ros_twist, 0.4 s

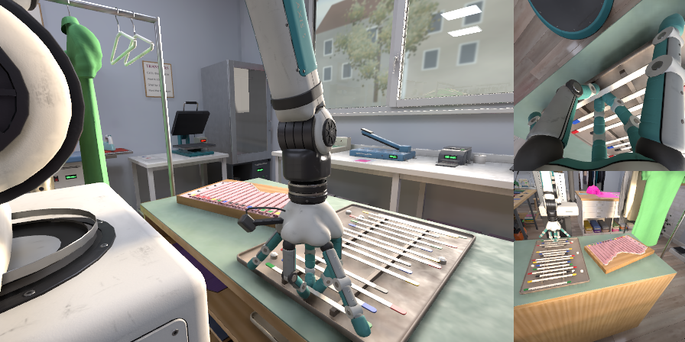R 402 0 23, 0 -6 -100, 100 1 0, 10, tips 0 -13 146, 108 -35 134, 8 10 147, -7 10 147, -109 -35 133. Base. Camera 100 -234 299, 62 75 -21, 77 -64 -2

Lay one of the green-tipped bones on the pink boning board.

twist: {linear: {x: -0.006, y: 0.061, z: 0.103}, angular: {x: 0.00, y: 0.00, z: 0.28}}
gripper: {position: 0.000}
thumb: {thumb_x: 0.000, thumb_y: 0.000, thumb_z: 0.000}
index: {index_x: 0.000, index_y: 0.000, index_z: 0.000}
middle: {middle_x: 0.000, middle_y: 0.000, middle_z: 0.000}
ring: {ring_x: 0.000, ring_y: 0.000, ring_z: 0.000}
little: {little_x: 0.000, little_y: 0.000, little_z: 0.000}
cmd_vel: {linear: {x: 0.000, y: 0.000}, angular: {z: 0.000}}
